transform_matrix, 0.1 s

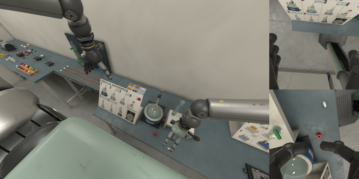R 373 -129 196, -1 0 -100, -98 20 1, 20, tips 0 -20 129, 23 102 130, 0 18 130, -23 102 130. L 399 393 488, 0 0 -100, 0 -100 0, 126, tips 0 76 145, 23 -74 147, 0 -74 147, -23 -74 147. Base. Camera 124 34 828, 57 28 -77, 43 -90 0
right matrix: -0.204 -0.979 -0.010 0.373 -0.979 0.204 0.005 -0.129 -0.002 0.011 -1.000 0.196; gripper: 0.020; thumb: 0.000 -0.020 0.129; index: 0.023 0.102 0.130; middle: 0.000 0.018 0.130; ring: -0.023 0.102 0.130
left matrix: 1.000 0.000 -0.002 0.399 0.000 -1.000 -0.002 0.393 -0.002 0.002 -1.000 0.488; gripper: 0.126; thumb: 0.000 0.076 0.145; index: 0.023 -0.074 0.147; middle: 0.000 -0.074 0.147; ring: -0.023 -0.074 0.147
base: 0.000 0.000 0.000

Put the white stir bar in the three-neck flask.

right matrix: -0.083 -0.997 -0.004 0.360 -0.997 0.083 0.007 -0.138 -0.006 0.004 -1.000 0.170; gripper: 0.021; index: 0.023 0.103 0.130; middle: 0.000 0.019 0.131; ring: -0.023 0.103 0.130
left matrix: 1.000 0.000 -0.003 0.399 0.000 -1.000 -0.002 0.393 -0.003 0.002 -1.000 0.489
